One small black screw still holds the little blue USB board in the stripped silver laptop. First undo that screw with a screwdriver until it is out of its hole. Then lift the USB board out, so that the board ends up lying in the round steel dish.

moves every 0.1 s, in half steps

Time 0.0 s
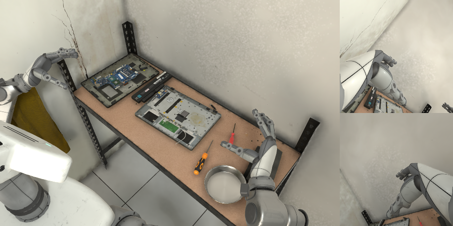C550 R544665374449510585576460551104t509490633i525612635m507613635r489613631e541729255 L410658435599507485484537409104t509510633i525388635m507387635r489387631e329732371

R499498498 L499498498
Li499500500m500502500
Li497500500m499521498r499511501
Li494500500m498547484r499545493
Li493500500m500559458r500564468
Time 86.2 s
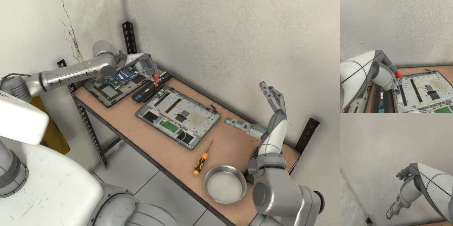C550 R544639374449510585576460551104t509490633i525612635m507613635r489613631e541702254 L476707474553579469446503416001t517462634i518437637m507452569r489464571e359672422

hold
hold
hold
hold
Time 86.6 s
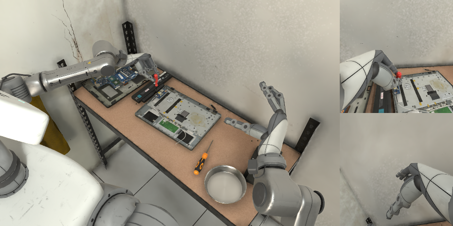C550 R544639374449510585576460551104t509490633i525612635m507613635r489613631e541702254 L476707474553579469446503416001t517462634i518437637m507452569r489464571e359672422

hold
hold
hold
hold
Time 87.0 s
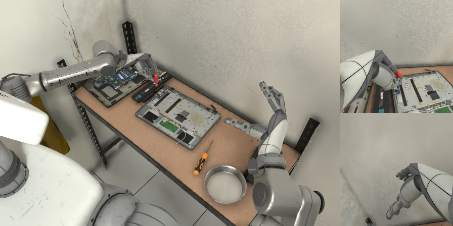C550 R544639374449510585576460551104t509490633i525612635m507613635r489613631e541702254 L476707474553579469446503416001t517462634i518437637m507452569r489464571e359672422

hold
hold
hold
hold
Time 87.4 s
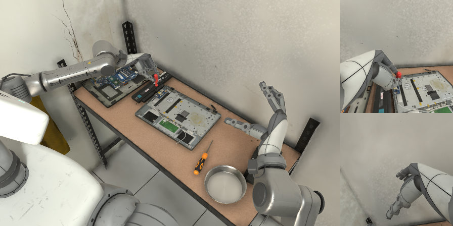C550 R544639374449510585576460551104t509490633i525612635m507613635r489613631e541702254 L476707474553579469446503416001t517462634i518437637m507452569r489464571e359672422

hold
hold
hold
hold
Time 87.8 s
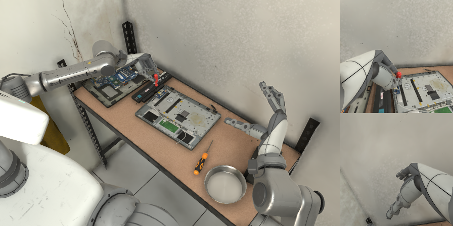C550 R544639374449510585576460551104t509490633i525612635m507613635r489613631e541702254 L476707474553579469446503416001t517462634i518437637m507452569r489464571e359672422

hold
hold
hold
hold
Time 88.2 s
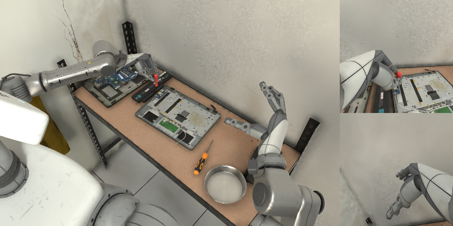C550 R544639374449510585576460551104t509490633i525612635m507613635r489613631e541702254 L476707474553579469446503416001t517462634i518437637m507452569r489464571e359672422

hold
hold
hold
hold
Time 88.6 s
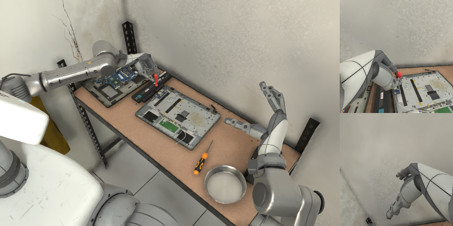C550 R544639374449510585576460551104t509490633i525612635m507613635r489613631e541702254 L476707474553579469446503416001t517462634i518437637m507452569r489464571e359672422

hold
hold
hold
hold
